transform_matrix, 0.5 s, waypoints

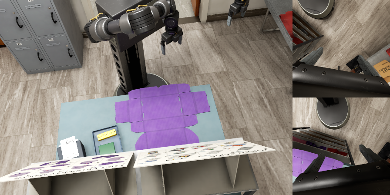R 311 61 158, 0 0 -100, 0 100 0, 110. L 399 491 164, 0 0 -100, 0 100 0, 110. Base. Camera 1134 -647 1279, -48 29 -83, 61 79 -8
right matrix: -1.000 0.000 -0.001 0.311 0.000 1.000 0.000 0.061 0.001 0.000 -1.000 0.158; gripper: 0.110
left matrix: -1.000 0.000 -0.001 0.399 0.000 1.000 -0.002 0.491 0.001 -0.002 -1.000 0.164; gripper: 0.110
base: 0.000 0.000 0.000

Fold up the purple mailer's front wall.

right matrix: -1.000 0.000 0.000 0.311 0.000 1.000 0.000 0.061 0.000 0.000 -1.000 0.158
left matrix: -1.000 0.000 0.000 0.399 0.000 1.000 -0.001 0.491 0.000 -0.001 -1.000 0.164
base: 0.000 0.000 -0.266
